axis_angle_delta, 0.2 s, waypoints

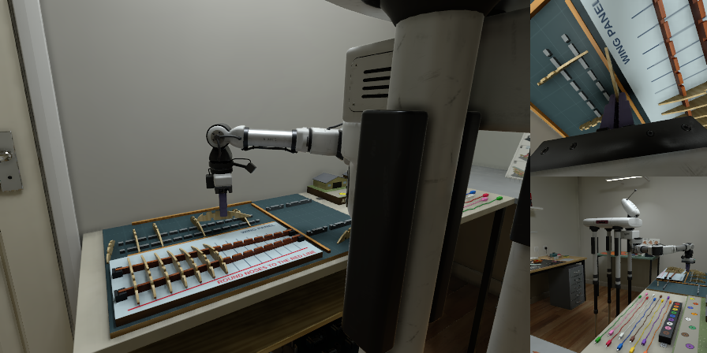R 739 49 90, 1 -1 -100, -95 31 -1, 4. Base. Camera -5 346 388, 84 -49 -24, -51 -86 0

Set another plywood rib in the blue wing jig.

position: -3.2 1.2 0.0; rotation: -0.01 0.02 1.00 24.5; gripper: 0.0
